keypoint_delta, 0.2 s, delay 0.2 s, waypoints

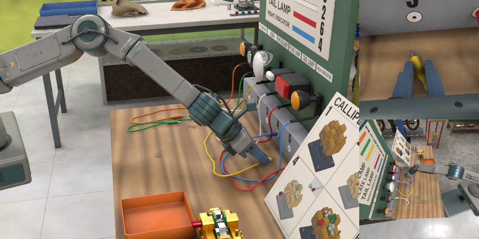R 204 622 1046, 70 71 9, 15 -2 -99, 16. Camera 639, -1 43 90, 100 3 0

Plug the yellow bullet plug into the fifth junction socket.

R500490499502500487498500518
